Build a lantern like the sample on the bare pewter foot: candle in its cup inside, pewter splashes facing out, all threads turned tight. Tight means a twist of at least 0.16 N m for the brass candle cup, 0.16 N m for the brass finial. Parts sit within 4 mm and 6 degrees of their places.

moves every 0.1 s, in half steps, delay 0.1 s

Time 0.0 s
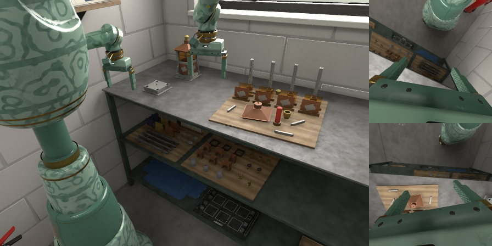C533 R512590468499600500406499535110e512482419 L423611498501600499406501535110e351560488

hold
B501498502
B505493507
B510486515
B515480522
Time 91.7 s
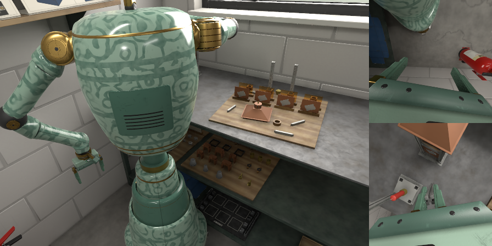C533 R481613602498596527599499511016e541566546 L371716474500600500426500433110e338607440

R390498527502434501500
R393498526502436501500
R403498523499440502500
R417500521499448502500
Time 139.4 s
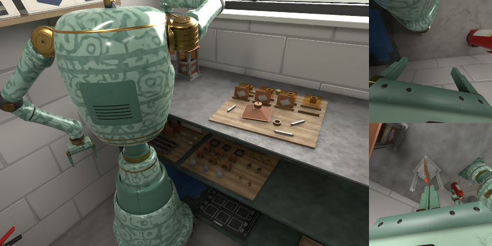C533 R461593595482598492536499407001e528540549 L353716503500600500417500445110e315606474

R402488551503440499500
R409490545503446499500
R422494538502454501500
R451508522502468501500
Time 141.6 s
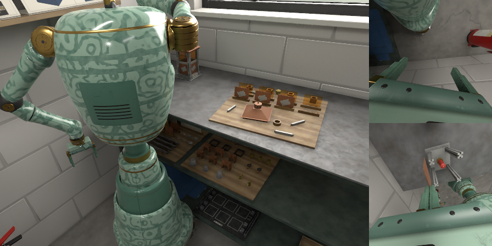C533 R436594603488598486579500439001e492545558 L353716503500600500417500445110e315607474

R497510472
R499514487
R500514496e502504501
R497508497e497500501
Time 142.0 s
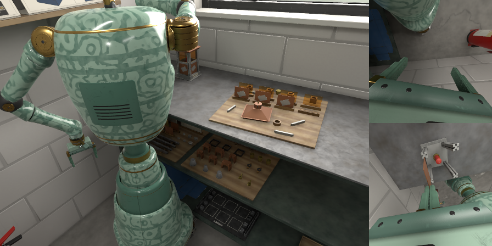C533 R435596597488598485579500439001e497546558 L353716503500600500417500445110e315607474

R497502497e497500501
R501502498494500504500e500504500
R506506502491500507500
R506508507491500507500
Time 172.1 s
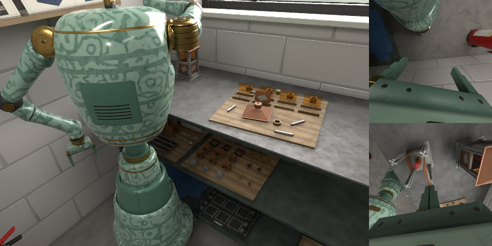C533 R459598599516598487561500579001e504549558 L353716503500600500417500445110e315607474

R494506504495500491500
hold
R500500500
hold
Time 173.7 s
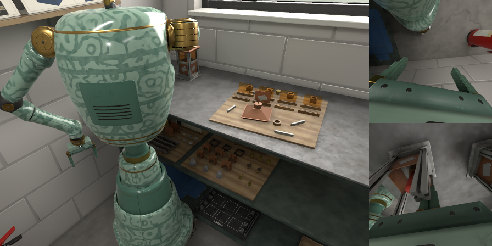C533 R458631600522596483561500579001e496569557 L353716503500600500417500445110e315607474

R501524498
R501512498
hold
hold
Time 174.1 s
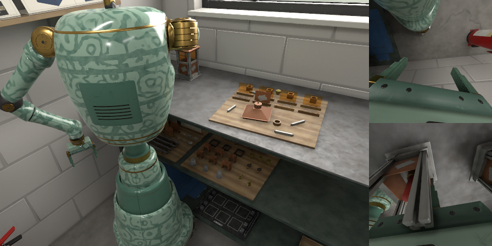C533 R458636600521596484561500579001e495572557 L353716503500600500417500445110e315607474

R500498500
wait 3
R501500498500500500521
hold
hold
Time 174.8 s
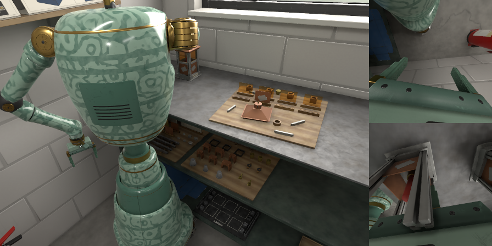C533 R458636600522596483561500579014e494572557 L353716503500600500417500445110e315607474

R500498500
R500492500
R500476500
R500456500
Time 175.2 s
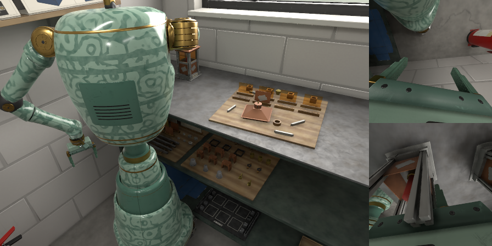C533 R458635600522596483561500579022e495572557 L353716503500600500417500445110e315607474

R500432500
R500412500
R500400500498502499500
R512408492498512499500
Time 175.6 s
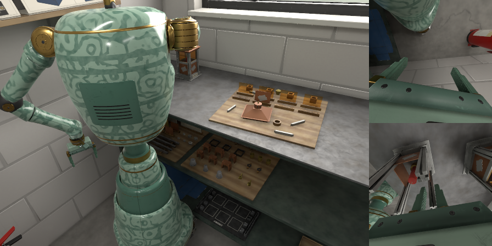C533 R458619600522596484561500579022e497564558 L353716503500600500417500445110e315607474

R542440474500534500500
R573474457500552500500
R590494447498558499500
R594502445498558499500
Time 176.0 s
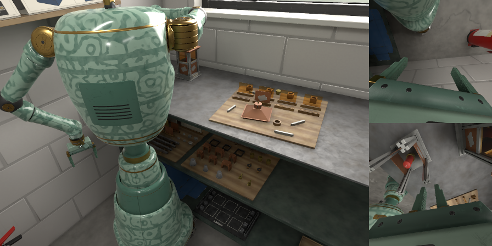C533 R468608594517596479580499560022e509554557 L353716503500600500417500445110e315607474

R594504445497558501500e613486455
R594504445497558501500e609484445
R594504445498558499500
R594504445498558499500
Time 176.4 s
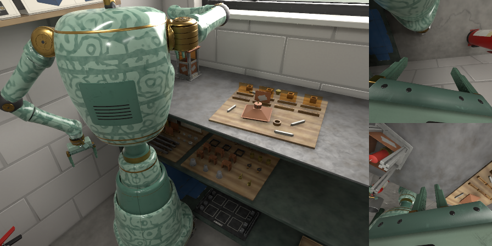C533 R488609582506596474598500521022e534551548 L353716503500600500417500445110e315607474

R595504445498558499500
R595504447498558499500
R595506447500560500500
R595506447500558500500
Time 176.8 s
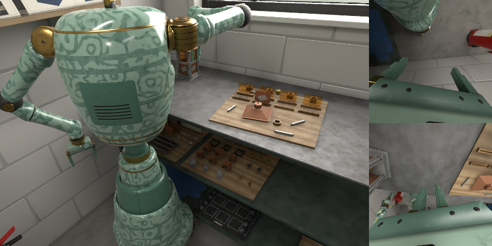C533 R508610571494596474598500478022e553551531 L353716503500600500417500445110e315607474

R596504448498558499500
R594504449498556499500
R594506449498556499500
R595504447500558500500
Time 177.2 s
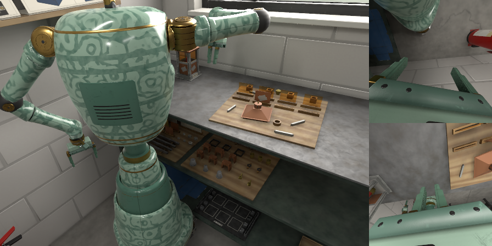C533 R528611560484596478579500439022e566552509 L353716503500600500417500445110e315607474

R594504449500558500500
R596504450498556499500
R595504452498556499500
R595504452500556500500
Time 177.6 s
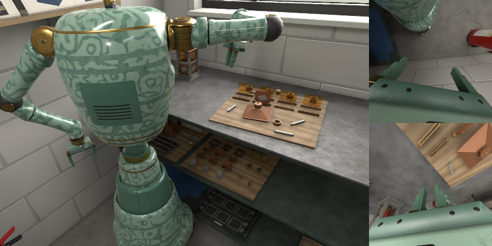C533 R549612549476596487546500411022e571554487 L353716503500600500417500445110e315607474

R595504452501556498500e496512424
R596506450499556497500e494516432 Le497502501
R593508451498558499500
R586516457500558500500
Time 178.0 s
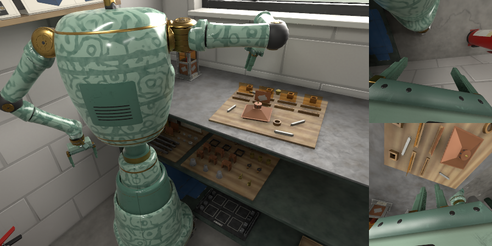C533 R570613538473596499505500400022e571557470 L353716503500600500417500445110e314607474

R575534463501558498500
R558550473499558497500e492512468 Le502500501
R532566487501550498500
R512570498501540498500
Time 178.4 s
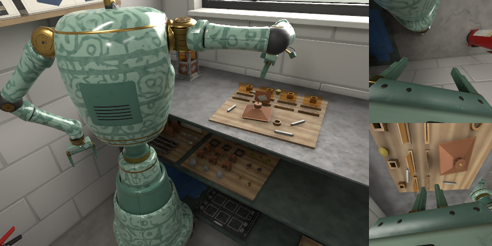C533 R584622531474596510462500407022e569558461 L353716503500600500417500445110e315607474

R502558501501526498500
R499538502501514498500
hold
hold
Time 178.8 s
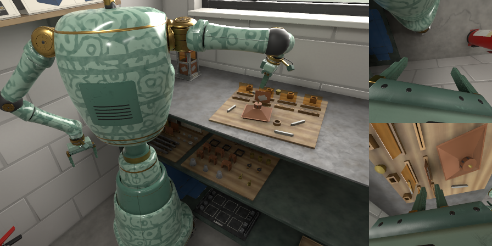C533 R585633531477596514447500415022e569560460 L353716503500600500417500445110e315607474

R500500500
R500500500
hold
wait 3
R489514504499500502503
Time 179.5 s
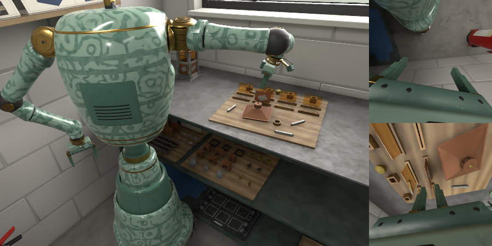C533 R585633531477596515447500415022e569560460 L353716503500600500417500445110e315607474

R481528509
R485536509
R495534502
R498522499
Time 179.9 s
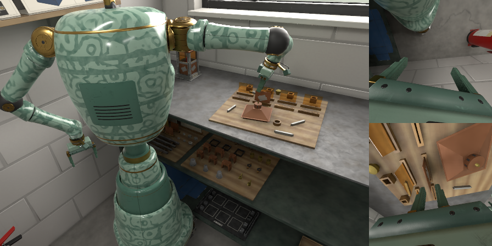C533 R582639533476596514447499415025e569560462 L353716503500600500417500445110e315607474

hold
hold
hold
hold
R500498500500500500475
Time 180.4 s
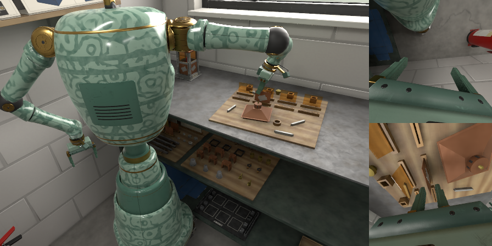C533 R582641533476596514447500415025e569560463 L353716503500600500417500445110e315607474

hold
hold
hold
R500498500
R500484500e496508489
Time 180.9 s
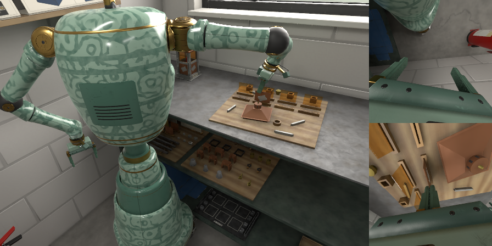C533 R582641533476596514447500415001e569560463 L353716503500600500417500445110e315607474

R497468501503498499500e496506483
R487458505503492499500
R471456511500486500500
R448460525498480499500
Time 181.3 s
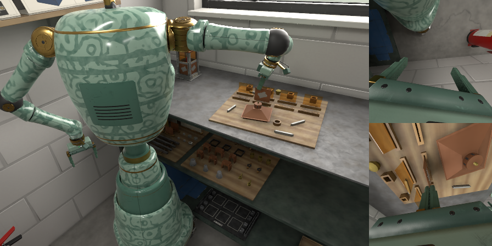C533 R581635533477596515449501414001e569560461 L353716503500600500417500445110e315607474

R425468537498476499500
R412470543498472499500
R407468543501470498500
R407468543501470498500
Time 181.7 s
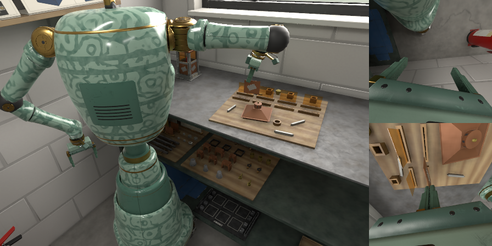C533 R566628540476597509465500406001e570558465 L353716503500600500417500445110e315607474

R410470542498472499500
R409468544498472499500
R409468544500472500500
R407468543500470500500
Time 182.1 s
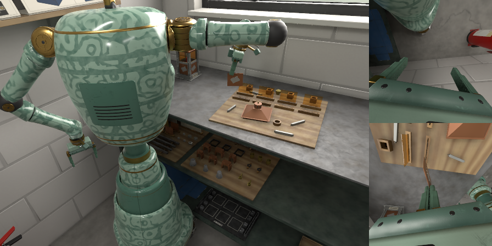C533 R547621549476597504486500401001e571556477 L353716503500600500417500445110e315607474

R407468543500470500500
R411468544501472498500e491484586
R409468544501472498500e483478591
R410468542501472498500e476474590
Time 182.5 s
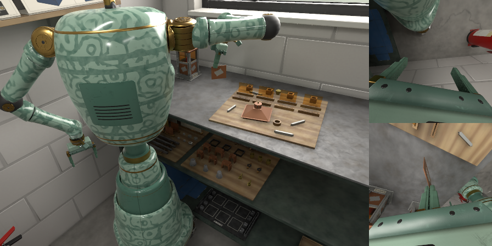C533 R527614559477597498508500400001e570554495 L353716503500600500417500445110e315607474

R410470542500472500500
R409468544502470501500
R409468544502472501500
R409468544501472498500
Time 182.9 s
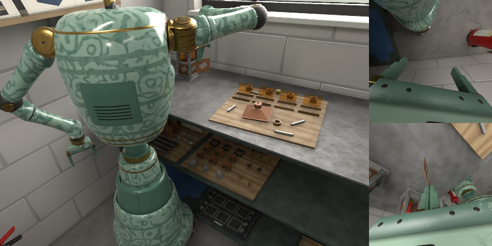C533 R508608568479598493530500404001e563549515 L353716503500600500417500445110e315607474

R410468542501472498500
R409468544503472499500
R412468543502472501500
R412468543502470501500
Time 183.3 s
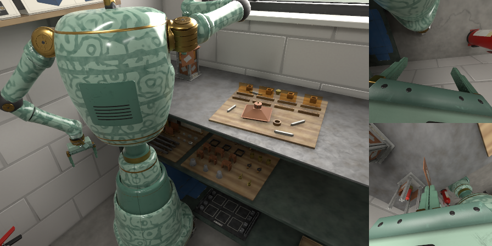C533 R488601578482598490549500413001e550544534 L353716503500600500417500445110e315607474

R412470543503472499500
R409468544503472499500e408480556
R412468543503472499500e406480547
R422472538503474499500e412488538
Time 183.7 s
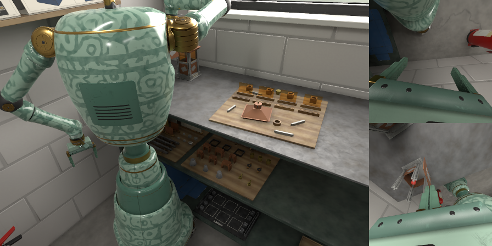C533 R468595587485598486567500426001e531540548 L353716503500600500417500445110e315607474

R434480532503478499500e422496530
R460500522502486501500e452502516
R483516510502492501500
R498516504
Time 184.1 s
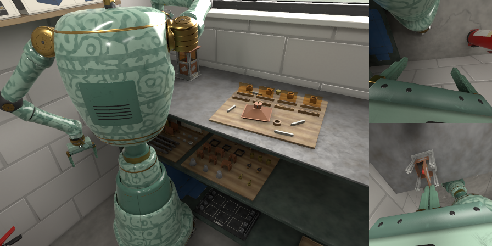C533 R454591594488598485578500438001e515538554 L353716503500600500417500445110e315607474

hold
hold
hold
R503498499
hold
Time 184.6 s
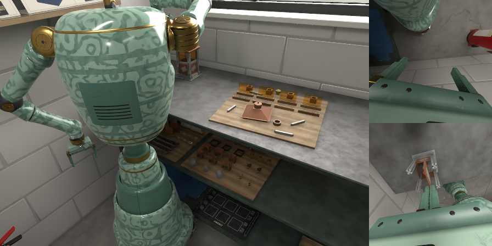C533 R454593595488598485579500439001e514540555 L353716503500600500417500445110e315607474

hold
hold
hold
R498500484
R496500470
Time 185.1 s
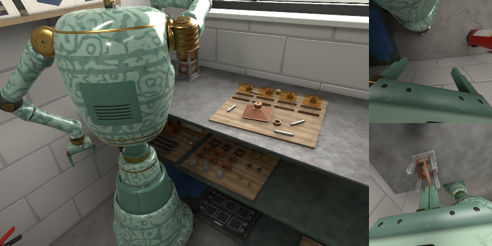C533 R454593595488598485579500439001e514540555 L353716503500600500417500445110e315607474

R495500456
R493500451
R495506461
R495512476
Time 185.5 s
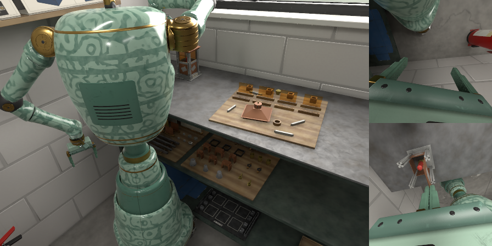C533 R453594585488598486579500439001e519539553 L353716503500600500417500445110e315607474

R497514488
R498514495
R499508497
R499504497
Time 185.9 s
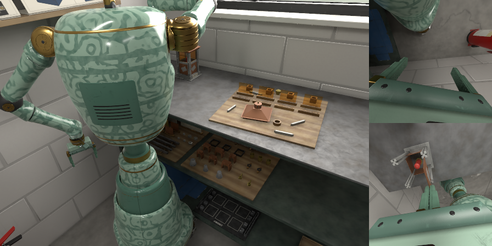C533 R452597583488598485579500439001e520540553 L353716503500600500417500445110e315607474

R500502500494500504500
R503504503491500507500
R507506505491500507500
R505508504493500506500
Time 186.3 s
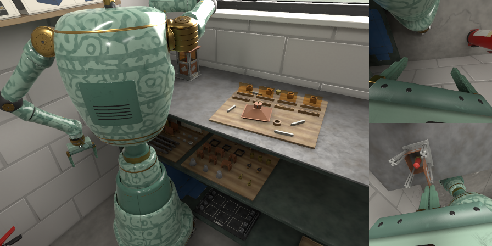C533 R452598584485597481579500439001e520542553 L353716503500600500417500445110e315607474

R503504503
R500500500499500502500
hold
hold
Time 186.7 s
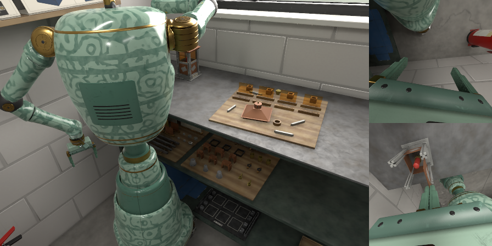C533 R453599584483596479579500439001e521544553 L353716503500600500417500445110e315607474

R500514500
R500530500
R501546498
R501558498
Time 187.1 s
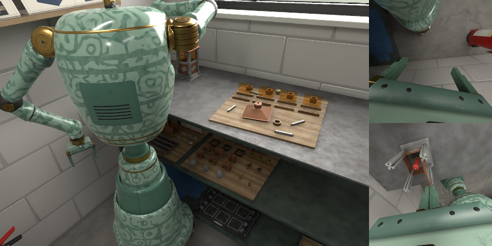C533 R453603584483596479579500439001e521546553 L353716503500600500417500445110e315607474

R501574498
R502584501
R502584501e492544503
R501578498
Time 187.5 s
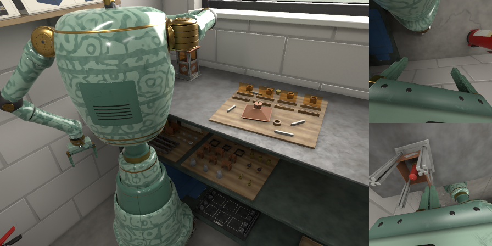C533 R453620584483596478579500439001e520556554 L353716503500600500417500445110e315607474

R501566498
R501554498
R500538500
R500524500
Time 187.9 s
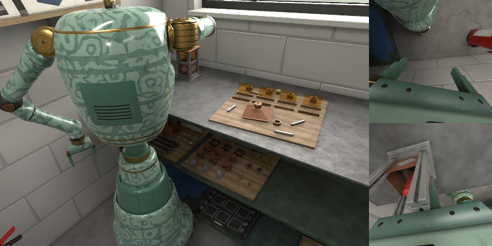C533 R453634584483596478579500439001e519564554 L353716503500600500417500445110e315607474

R501512498
hold
hold
hold
R500500500498500499521
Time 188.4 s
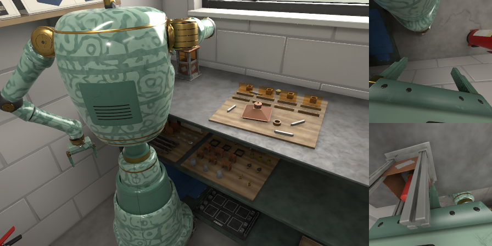C533 R453636584483596479579501439001e519566554 L353716503500600500417500445110e315607474

hold
hold
R501500498
R501492498
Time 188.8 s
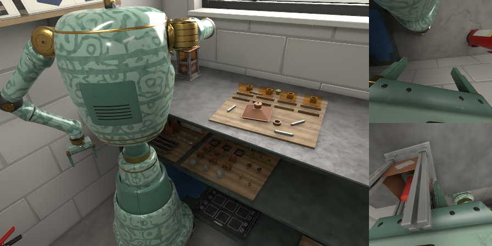C533 R453636584483596478579500439022e518566554 L353716503500600500417500445110e315607474

R500476500501500498500
R500458500
R500442500
R500428500
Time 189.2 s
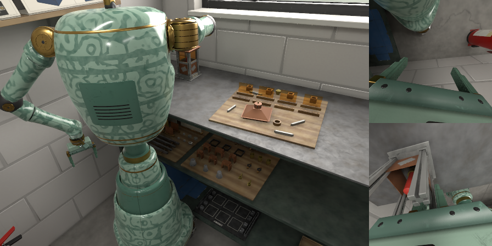C533 R453630584484596478579500439022e519563554 L353716503500600500417500445110e315607474

R500416500
R500416500
R498426499
R498440499e496458500
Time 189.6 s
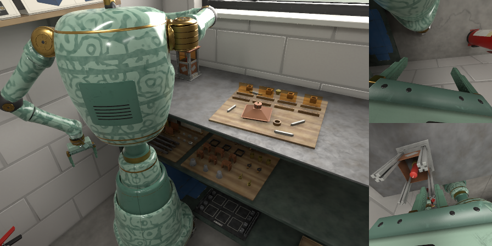C533 R453613584484596479579500439022e520554554 L353716503500600500417500445110e315607474

R500454500
R500472500
R500488500
hold
